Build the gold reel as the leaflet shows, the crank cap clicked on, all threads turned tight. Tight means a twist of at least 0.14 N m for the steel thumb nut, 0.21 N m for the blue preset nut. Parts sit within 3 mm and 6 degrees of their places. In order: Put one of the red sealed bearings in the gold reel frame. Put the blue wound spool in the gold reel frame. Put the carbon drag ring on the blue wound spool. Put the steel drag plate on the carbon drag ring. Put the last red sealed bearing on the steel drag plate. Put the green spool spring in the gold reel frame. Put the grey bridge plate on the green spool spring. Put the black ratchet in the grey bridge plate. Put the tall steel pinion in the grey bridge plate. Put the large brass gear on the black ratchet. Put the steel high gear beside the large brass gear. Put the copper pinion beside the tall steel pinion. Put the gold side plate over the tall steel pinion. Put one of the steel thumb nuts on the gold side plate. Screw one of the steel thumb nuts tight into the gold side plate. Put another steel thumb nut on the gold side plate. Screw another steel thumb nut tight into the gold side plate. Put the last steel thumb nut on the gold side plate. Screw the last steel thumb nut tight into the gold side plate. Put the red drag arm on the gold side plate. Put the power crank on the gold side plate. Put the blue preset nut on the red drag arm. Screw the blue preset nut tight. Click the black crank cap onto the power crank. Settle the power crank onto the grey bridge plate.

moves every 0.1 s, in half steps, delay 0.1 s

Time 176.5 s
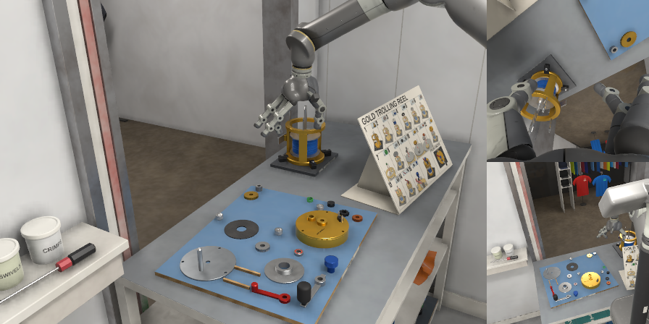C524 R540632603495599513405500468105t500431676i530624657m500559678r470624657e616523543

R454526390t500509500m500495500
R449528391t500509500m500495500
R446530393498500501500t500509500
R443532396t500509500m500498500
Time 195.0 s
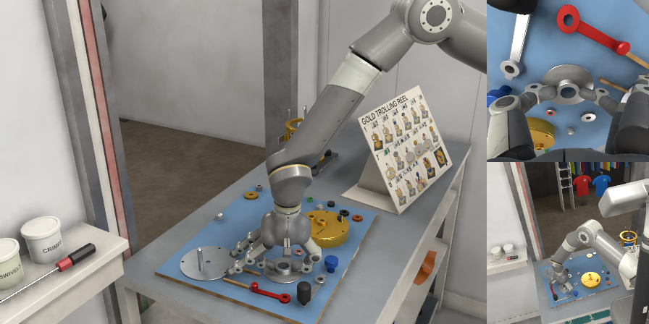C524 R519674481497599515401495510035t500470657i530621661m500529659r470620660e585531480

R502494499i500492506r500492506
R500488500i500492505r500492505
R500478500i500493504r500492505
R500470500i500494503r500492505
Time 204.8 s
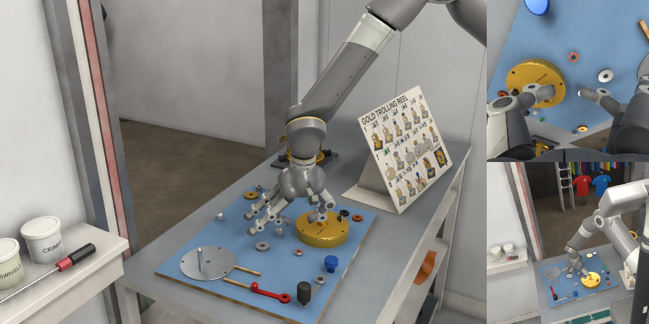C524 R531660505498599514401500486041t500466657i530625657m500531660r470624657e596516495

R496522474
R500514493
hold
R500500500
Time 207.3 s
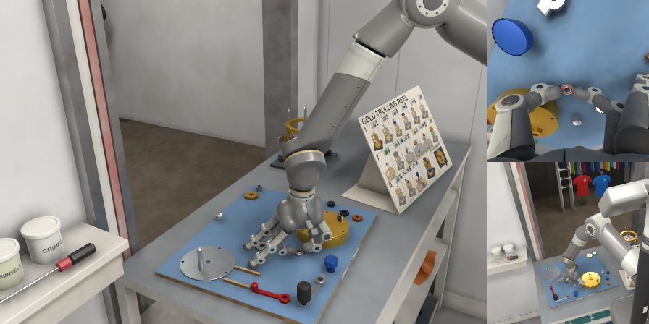C524 R530674497498599514401500485015t500478658i530621660m500517661r470623659e589525491

Rt500502498i500498501r500496503
Rt500504498i500496503m500495498r500494505
R502496499i500496503r500494504
R502488499i500496503m500495498r500492506
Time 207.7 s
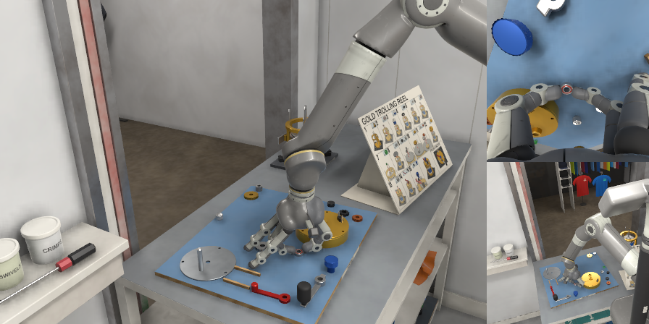C524 R530674497497599513401499485015t500478658i530618663m500516659r470619662e589525491

R502480499t500505498i500496503m500493497r500492506
R500474500i500497502r500492505
R498472501i500498501r500492505
R501476502r500492505
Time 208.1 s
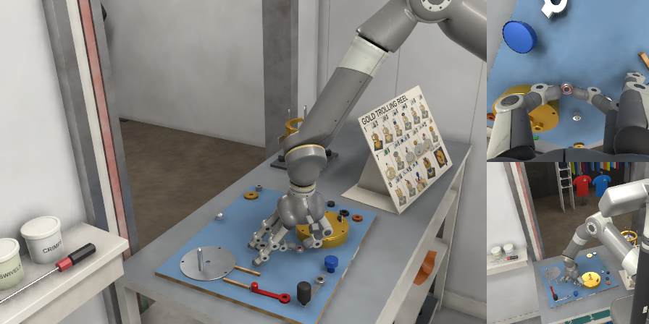C524 R530670497497599514401500485014t500479658i530609670m500516660r470610669e591523491

R500486500i500502499r500492505
hold
hold
R500500500
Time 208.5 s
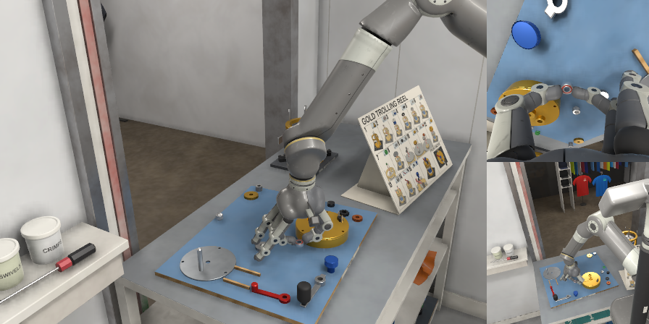C524 R530667497498599514401500485014t500479658i530606672m500517660r470601674e592521491

R501498502
R503494510
R508490521500498500500
R517480544
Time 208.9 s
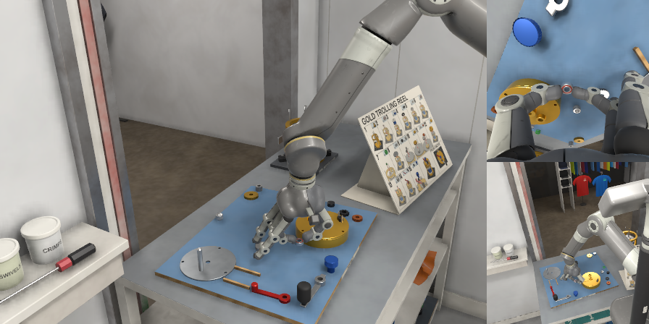C524 R530666499498599514401500484014t500479658i530607671m500517660r470599675e593520491

R523468566
R529458585
R534452596
R535450602500498500500
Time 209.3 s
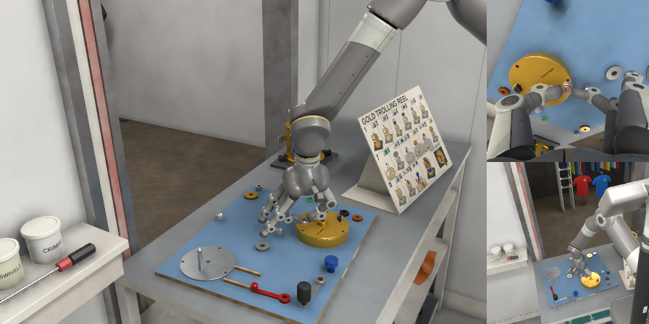C524 R535659514497599514401500484014t500479658i530607671m500517660r470599675e598515499

R533450603
R532452604
R530454605
R529456608
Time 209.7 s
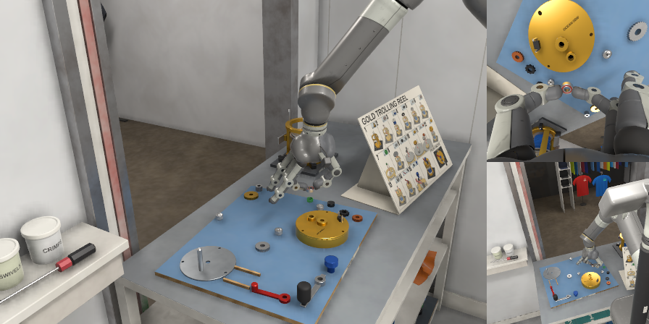C524 R542648537497599513402499482014t500479658i530607671m500516660r470599675e609508510

R526456610502498499500
R523458610
R520460609
R520462612500500500500
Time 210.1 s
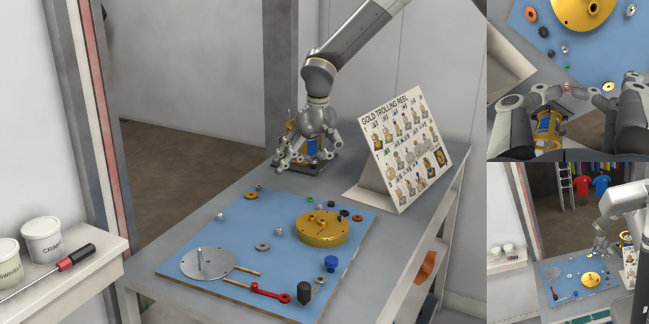C524 R547638562497599514402500481014t500479658i530607671m500516660r470599675e617505520

R518464613
R513466613
R512470614500498500500
R508472616
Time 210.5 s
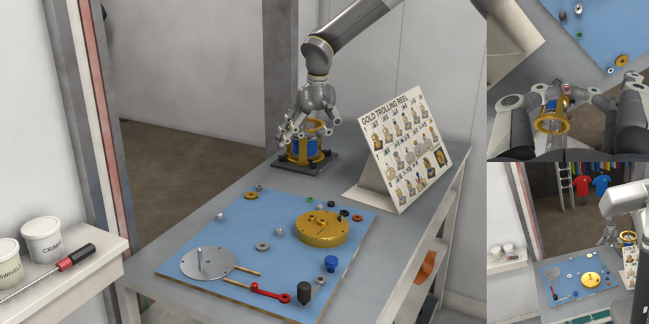C524 R550630587497599513402500481014t500479658i530607671m500516660r470599675e621508530

R507474617
R504474616502500499500
R501474616
R502476613
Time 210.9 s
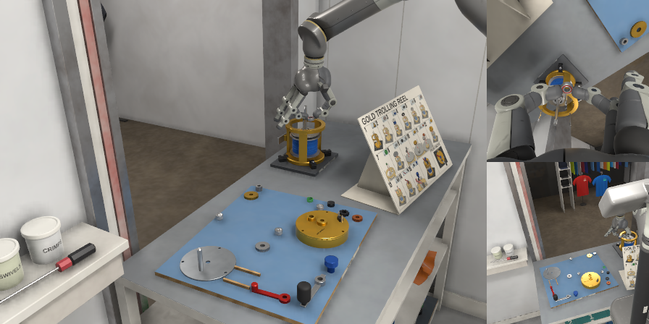C524 R551624613498599513402500480014t500479658i530607671m500516660r470599675e621517541

R503478607501498502500
R502480594
R501484576
R499488561
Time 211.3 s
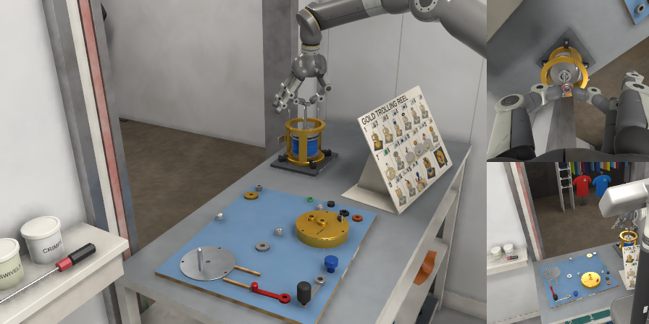C524 R551620635497599512402500479014t500479658i530607671m500516660r470599675e619533552

R499500542
R499512522
R500510507
hold
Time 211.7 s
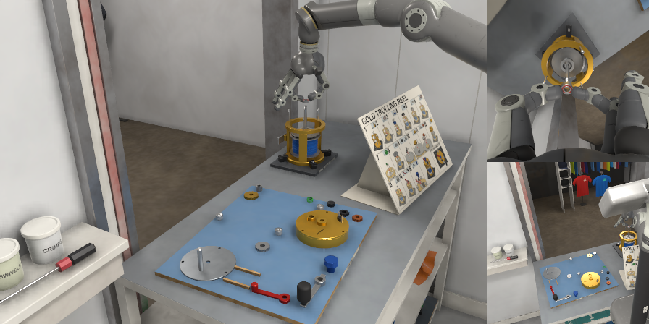C524 R551621642497599513402500479014t500479658i530607671m500516660r470599675e616546557

hold
hold
R500506500
R500512500
